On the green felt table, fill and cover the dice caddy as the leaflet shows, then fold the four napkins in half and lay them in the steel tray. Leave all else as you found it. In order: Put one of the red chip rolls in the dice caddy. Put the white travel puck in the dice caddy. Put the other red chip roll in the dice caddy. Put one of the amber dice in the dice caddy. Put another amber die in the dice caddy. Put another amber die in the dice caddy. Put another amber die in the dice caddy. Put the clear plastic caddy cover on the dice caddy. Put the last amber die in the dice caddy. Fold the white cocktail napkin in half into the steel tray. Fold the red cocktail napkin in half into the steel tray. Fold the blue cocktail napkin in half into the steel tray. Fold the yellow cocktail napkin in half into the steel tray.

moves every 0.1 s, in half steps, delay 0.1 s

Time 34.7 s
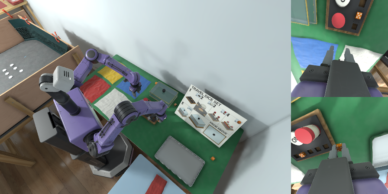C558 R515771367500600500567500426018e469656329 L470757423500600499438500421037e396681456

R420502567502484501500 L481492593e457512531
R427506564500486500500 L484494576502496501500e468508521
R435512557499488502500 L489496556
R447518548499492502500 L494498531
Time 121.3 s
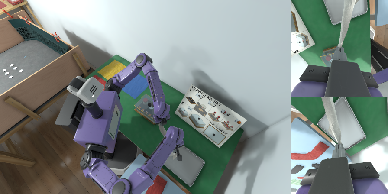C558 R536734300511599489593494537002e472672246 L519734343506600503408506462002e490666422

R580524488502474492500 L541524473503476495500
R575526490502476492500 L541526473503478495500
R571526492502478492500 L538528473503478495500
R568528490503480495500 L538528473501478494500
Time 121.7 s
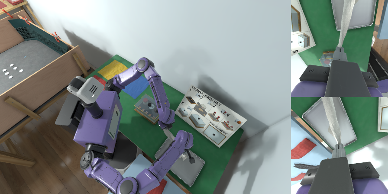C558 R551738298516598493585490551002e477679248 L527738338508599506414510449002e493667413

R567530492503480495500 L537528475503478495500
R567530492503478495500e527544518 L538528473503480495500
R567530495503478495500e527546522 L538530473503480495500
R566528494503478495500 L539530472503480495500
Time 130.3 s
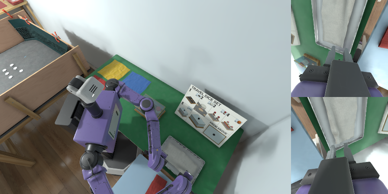C558 R555765267532592524560461570028e461706221 L520765298525592530440539430028e495706364

R470454517492514514500 L486454533490514510500
R460464530495520513500 L483466555490522510500
R452474539495524513503 L481474570491526511504e540492596
R446480545495526513500 L482482580492528509500e536504606
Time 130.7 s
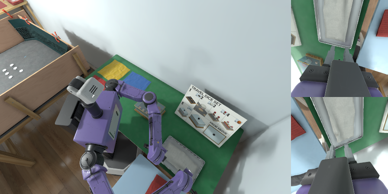C558 R550756269526595518568469566031e461699222 L517756302522595521432530433031e500702374

R443482551497528514500 L483484582494530510500e528510604
R442484552498530512500 L484486581494530510500e521512604
R440484553499530513504 L482484580496532511503e513512597
R440484553498530512500 L483484578496530511500e508518592
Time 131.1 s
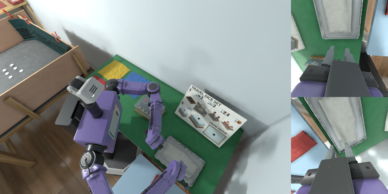C558 R540752278521597512581476554034e461694223 L514752317519597512419523446035e506703393

R440482553495530513500 L483484578496532511500
R439482555495530513500 L484486576496530511500
R441482556495530513503 L484486576498532512503
R438484557498532512500 L485484574498530512500e488518578
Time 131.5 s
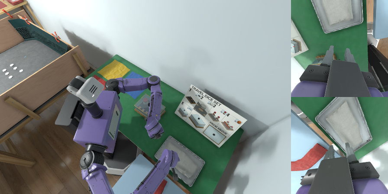C558 R529749288515599506591484538038e462688225 L511749330515599506409516462038e506706410

R438484557498532512500 L486484573498532515500
R437484558498532512500 L487486571499530513500
R439482562498530512503e515462534 L488486569499530513503
R440482560499528511500 L487486566498530512500
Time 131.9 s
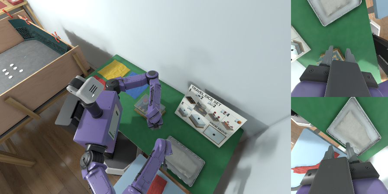C558 R518746298509600501598491519041e464681230 L509746344508600502402508480041e503708425

R445484556500526512500 L489486560499528511500
R456488544500522509500 L489488547500522509500
R469492531501516507500 L493492533501516507500
R482496515 L497496517
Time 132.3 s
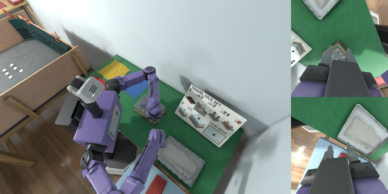C558 R508743308502600500600498503044e466674237 L506744355502600499400502497044e499709436

L499498506
R499500502 L500498500502500501500
Le502504497
L500500500
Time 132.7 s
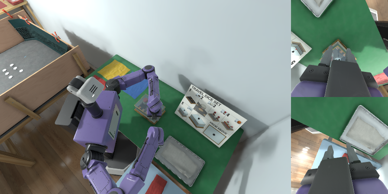C558 R506743310501600500600499499044e466673238 L506743357500600500400500501044e498709438

hold
hold
hold
B500500503
B500500508
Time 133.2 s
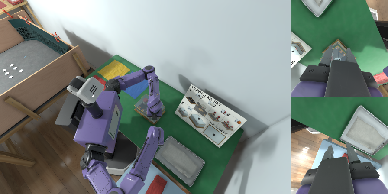C558 R506743310501600500600499499044e466673238 L506743357500600500400500501044e498710437

B500500514
B500500521
B500500527
L499500502 B500500532
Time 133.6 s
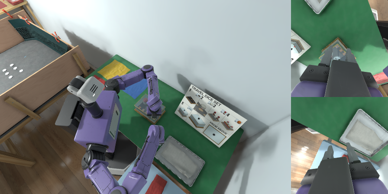C558 R507743314501600500600499503044e470673240 L506743360500600500400500497044e495710440

B500500537
B500500543
B500500549
B500500553
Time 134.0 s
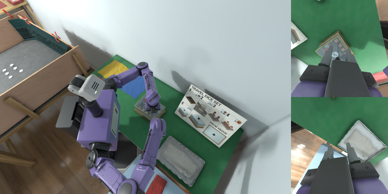C558 R510743324501600500599499513044e481673247 L503743370500600500401500487044e485710449

R501500503 L499500502 B500500558
B500500562
R499500502 B500500567
B500500571
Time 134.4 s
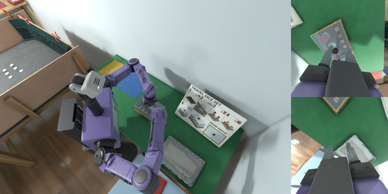C558 R512743341501600500596499529044e496673260 L498743386500600500404500471044e466710460

B500500574
B500500577
B500500580
B500500584
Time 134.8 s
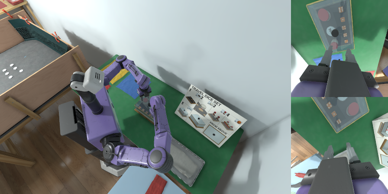C558 R510743363500600500587500549044e512673280 L487743403500600500413500451044e441710469

L499500502 B500500586
B500500587
B500500588
B500500590
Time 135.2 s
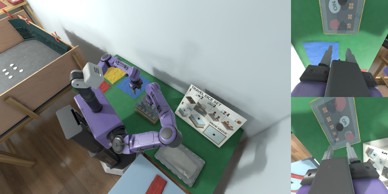C558 R503743387500600500573500568044e524673307 L471743421500600500427500432044e409710473

B500500591
B500500591
B500500591
B500500590
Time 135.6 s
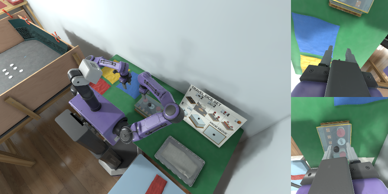C558 R489743409500600500553500585044e530673338 L449743434500600500447500415044e376710469

B500500589
B500500588
B500500586
B500500584
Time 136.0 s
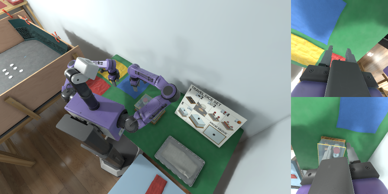C558 R470743427500600500530500596044e528673369 L425743441500600500470500404044e346710456

B500500581
B500500578
B500500574
B500500571
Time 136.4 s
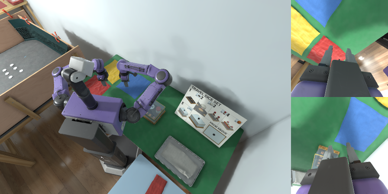C558 R449743439500600500506500600044e519673396 L402743442500600500494500400044e321710438

B500500567
B500500563
B500500559
B500500554
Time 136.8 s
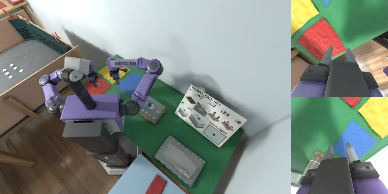C558 R430743445500600501487500599044e507673416 L383743438500600500513500401044e305710419

B500500549
L503500499 B500500543
B500500538
B500500532
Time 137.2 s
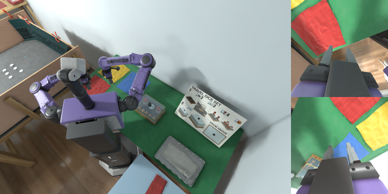C558 R415743447500600501472499596044e496673430 L370743434500600500527500404044e295710403

B500500527
B500500521
R503500499 B500500515
L502498501 B500500508
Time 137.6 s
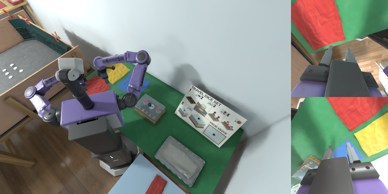C558 R407743447500600501465499594044e489673436 L363743430500600500535500406044e291710394

hold
hold
hold
hold
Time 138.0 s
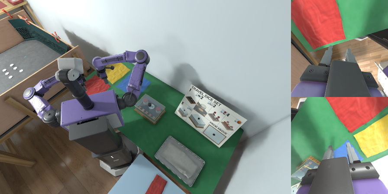C558 R405743447500600501463499593044e487673437 L362743430500600500537500407044e290710392

R497502501500504500500 L493504508500504500500
R493506501500510500500 L487508518500510500500
R488512500500520500500 L478512534500520500500
R484516500500530500500 L472516546501528498500
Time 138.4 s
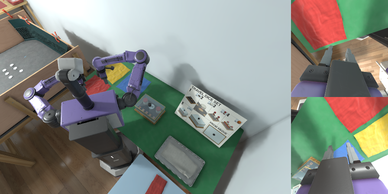C558 R405744447500600500467500594044e487673437 L361744432500600500533500406044e290710392

R479520500500536500500 L467520555501536498500e504542500
R475522500500538500500 L465522561501538498500e510542506
R472522500500538500500 L467524562500540500500
R470522499500540500500 L468524565500540500500e511524509
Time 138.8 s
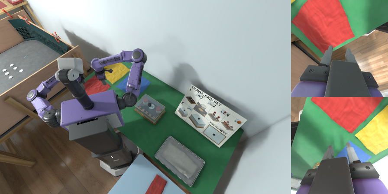C558 R401747447500600500488500599044e482671438 L355747442500600500512500401044e291717393

R469520501500540500500 L469522563502540501500
R466520499500540500500 L471522564503538499500e515516511
R466522499500538500500e459496507 L473522563503538499500e517514514
R463522500499538502500e458500506 L476522562501540498500e522518517
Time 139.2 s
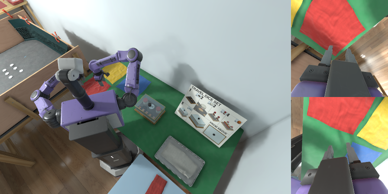C558 R395751447501600500514500599044e475669438 L349751453500600500487500401044e294721395

R461524501499538502500e456500505 L478522563503540499500e526520519
R460522502500540500500e452498500 L480522563503540499500e527514522
R458522501502540501500 L483522562502540501500
R456522500502540501500 L484520560502540501500
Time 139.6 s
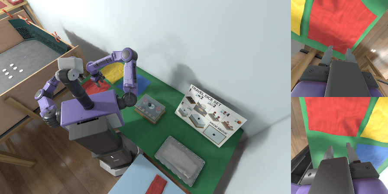C558 R388756447501600500538500593044e466668439 L345756464500600499463500407044e298724398

R455520502502536501500 L488520558503538499500
R459518504500534500500 L488518553503534499500e529504521
R466514504499528502500 L492516542503528499500
R476510502499520502500 L495510529502520501500
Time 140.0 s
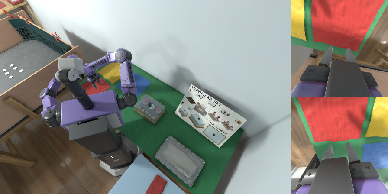C558 R380759448501600500558500581044e456668438 L342760474500600499442500418044e304726402

R487506502 L498504515502512501500
R496502500500504500500
hold
L500500500
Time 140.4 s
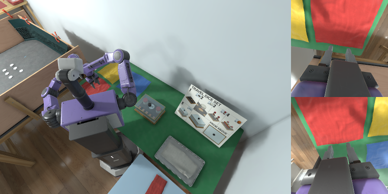C558 R378760448500600500563500577044e452669438 L342760477500600500436500423044e307726404

R500500500
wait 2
Le495484501
L500498500e483460497
Le479438500
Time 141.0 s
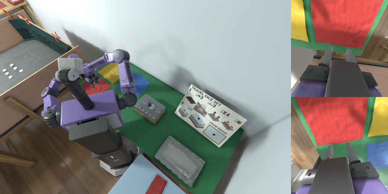C558 R378760448500600500563500577044e452669438 L342761477500600500436500423044e306725404

Le479428497
Le485426498
Re500500500 Le490422497
Le498418499
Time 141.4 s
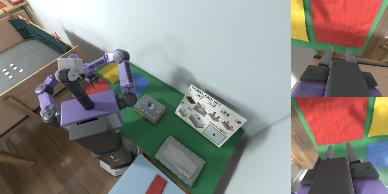C558 R378760448500600500563500577044e452669438 L342761477499600500436500423044e303713404

L498500499500498500500e504420498
Le512422500
Le517424498
L499498502e523426497
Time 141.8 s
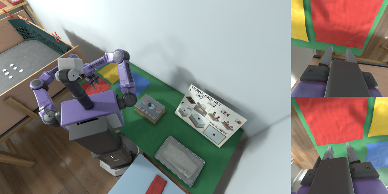C558 R378760448500600500563500577044e452669438 L342761477499600500436500423044e303699403

Le531428499
Le538430498
Le545430498
L498498499e548436500
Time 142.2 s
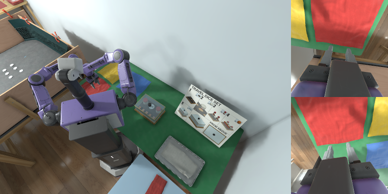C558 R378760448500600500563500577044e452669438 L342761477500600500436500423044e309686403

L498496499500498500500e538454498
Le520476498
L500500500
hold
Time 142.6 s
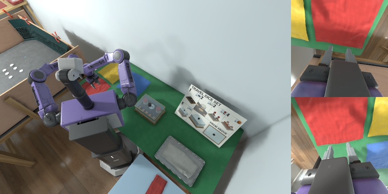C558 R378760448500600500563500577044e452669438 L342760477500600500437500423044e315677403

hold
hold
R498512499502500501500 L499512497
R499528497 L498528496
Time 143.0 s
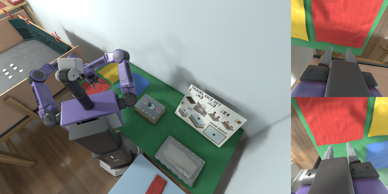C558 R378760448500600500563500577044e452669438 L342760477500600500437500423044e316677403

R498552496e488524514 L496552495
R498566496e484534516 L496566495501500498500
R498574496 L498574496
R499572497 L498572496
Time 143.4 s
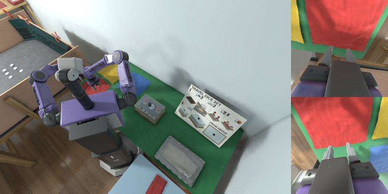C558 R377770447500600500563500577044e450672440 L341770477500600500437500423044e315680405

R499562497 L499562497
R498554499 L499554497
R500544500 L500542500
R500534500 L500536500
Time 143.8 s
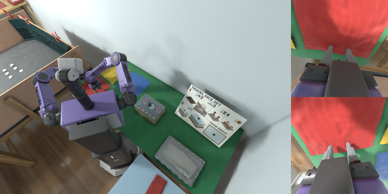C558 R377781447500600500563500577044e446678442 L341781476500600500437500423044e315685407

R500524500e498516508 L500526500
R500518500 L500518500
R500512500 L500510500
R500508500 L500508500
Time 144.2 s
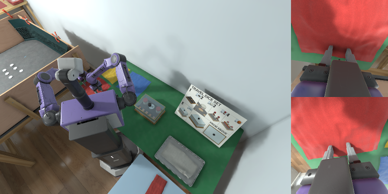C558 R377786447500600500563500577044e445681443 L341786476501600500437501423044e316688408

hold
hold
R500502500
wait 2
R500504500
R500504500500500500496 L501504498500500500496
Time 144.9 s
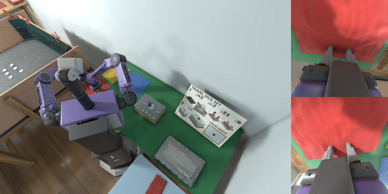C558 R377786447500600500563500577044e444681443 L341786476500600501437501423044e316689409

hold
hold
L500506500498500499500
R500506500500500500496 L500506500498500499496
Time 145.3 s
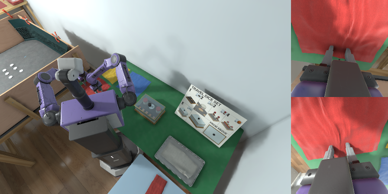C558 R377786447500600500563500577040e444681443 L341786476500600501437501423040e316688409

hold
hold
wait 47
R500506500500500500496 L501506498498500499496
hold
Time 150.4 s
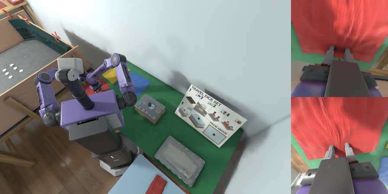C558 R377786447500600500563500577036e444681443 L341786476500600501437501423036e316689409

R502506501500500500497
hold
hold
hold
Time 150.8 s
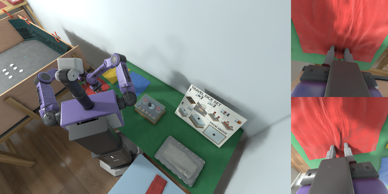C558 R377786447499600500563500577030e445681443 L341786476500600500437501423032e316689409

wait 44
R502506501500500500497 L501506498500500500496
hold
L500506500498500499497
hold
hold
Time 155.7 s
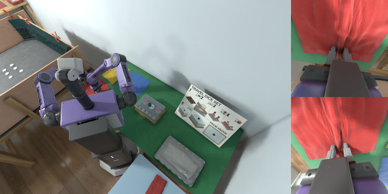C558 R377786447499600500564500577028e445681443 L341786476500600501437501423026e316689409

hold
R502506501499500497497 L500506500500500500497
hold
R500506500500500500497
